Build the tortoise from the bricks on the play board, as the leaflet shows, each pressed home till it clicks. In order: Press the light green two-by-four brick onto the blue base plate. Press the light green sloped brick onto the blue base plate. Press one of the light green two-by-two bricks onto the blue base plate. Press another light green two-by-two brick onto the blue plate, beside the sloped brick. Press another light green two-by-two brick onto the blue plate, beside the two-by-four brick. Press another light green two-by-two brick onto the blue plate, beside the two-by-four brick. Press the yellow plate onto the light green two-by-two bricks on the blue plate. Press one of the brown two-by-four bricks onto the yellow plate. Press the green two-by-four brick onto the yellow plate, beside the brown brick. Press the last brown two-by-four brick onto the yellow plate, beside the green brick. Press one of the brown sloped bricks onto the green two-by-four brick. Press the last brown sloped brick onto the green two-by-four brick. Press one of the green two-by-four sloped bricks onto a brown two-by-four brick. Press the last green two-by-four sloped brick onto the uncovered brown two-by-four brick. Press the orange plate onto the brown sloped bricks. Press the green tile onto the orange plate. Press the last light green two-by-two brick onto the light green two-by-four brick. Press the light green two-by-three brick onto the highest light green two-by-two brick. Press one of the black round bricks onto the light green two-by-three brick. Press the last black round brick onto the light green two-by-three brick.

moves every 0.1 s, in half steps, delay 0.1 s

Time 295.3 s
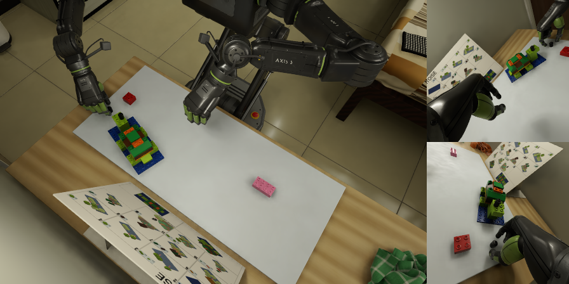C562 R417711392520598505525500403017t515524624i515570625m507543574r490540566l479539560e392658488 L493678364500600500578500563005t515468625i515439626m506456574r490460566l478461559e590631374

R503500503494500520500
R501498502499500507500
R501498502501500502500
R501498502
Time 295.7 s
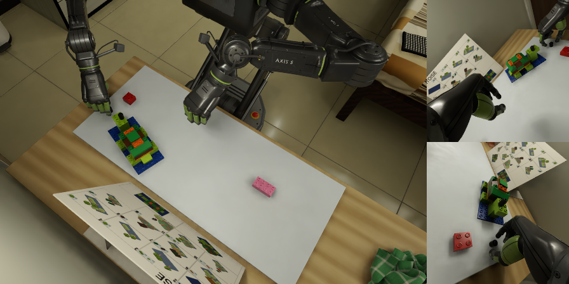C562 R417712392500600499525499403017t515524624i515570625m507543574r490540566l479539560e391656488 L493678364500600500578500563005t515468625i515439626m506456574r490460566l478461559e590631374

hold
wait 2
R502500504t500505500i500495500
hold
R503500503t500505500i500495500
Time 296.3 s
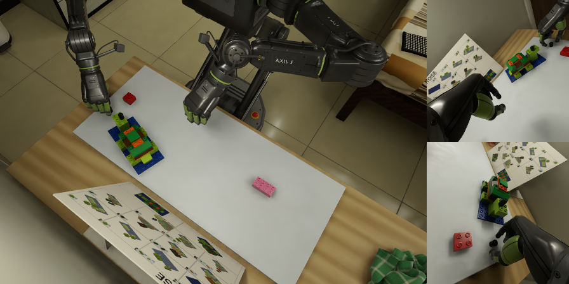C562 R417712392500600500525500403016t515525624i515569625m507543574r490540566l479539560e391656488 L493678364500600500578500563005t515468625i515439626m506456574r490460566l478461559e590631374

Rt500505500i500495500
Rt500504500i501495500
Rt500504500i501495500
R500498500t500504500i501495500
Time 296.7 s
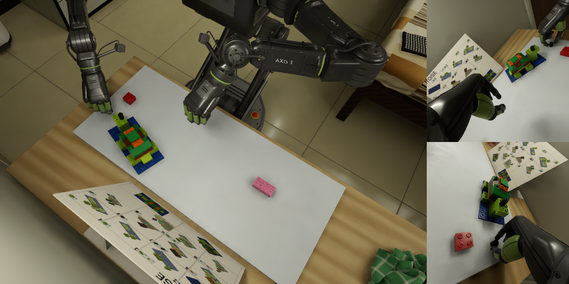C562 R418712393500600500525500403006t515532624i515562626m507543574r490540566l479539560e391656488 L493678364500600500578500563005t515468625i515439626m506456574r490460566l478461559e590631374

Rt500501500i500499500
Rt500506498i500494498r500500499l500501499
Rt501511496i502489496m500500497r500500497l501500497
R500498500t501514495i502486495
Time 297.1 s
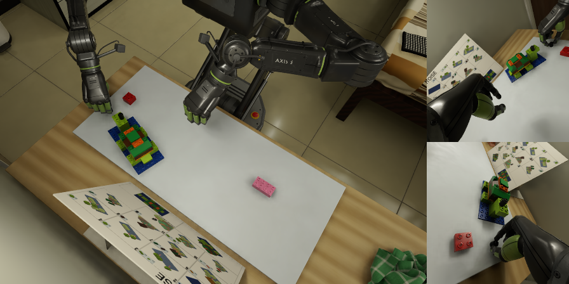C562 R418712392500600500525500403004t515533625i516561626m507543574r490540566l478539559e391656488 L493678364500600500578500563005t515468625i515439626m506456574r490460566l478461559e590631374

Rm500500497r500500497l501501497
Rt501514496i502486495m500500497r500500497l501501497
Rm500500497r500500497
Rm500500497r500500497l500500498
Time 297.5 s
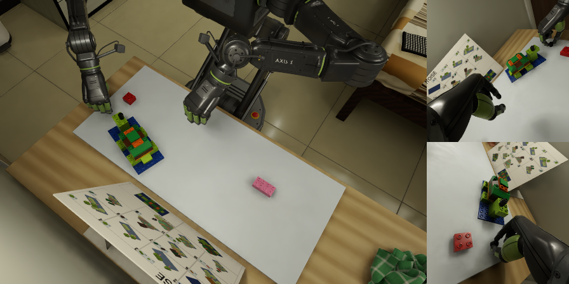C562 R417712392500600500525500403002t515534624i516560625m507543570r490540562l479540556e391656488 L493678364500600500578500563005t515468625i515439626m506456574r490460566l478461559e590631374

R501498502m500500497r500500497l500500498
hold
Rm500500497r500501498l500501498
R501496502
R503482501500498500500
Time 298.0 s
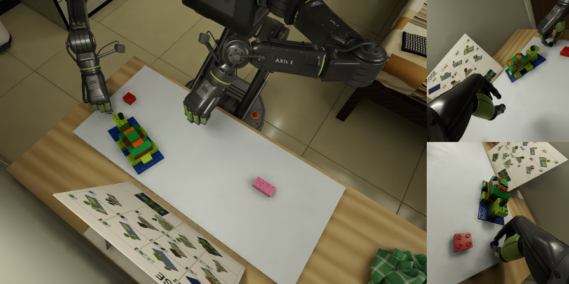C562 R418712392500600500525500403002t515534624i516560625m507543566r491540558l479540553e391656488 L493678364500600500578500563005t515468625i515439626m506456574r490460566l478461559e590631374

R502462499500494500500m500501498r499501499l500501499
R505440491500484500500
R511426482500474500500
R523426468500468500500m500501499r500501499
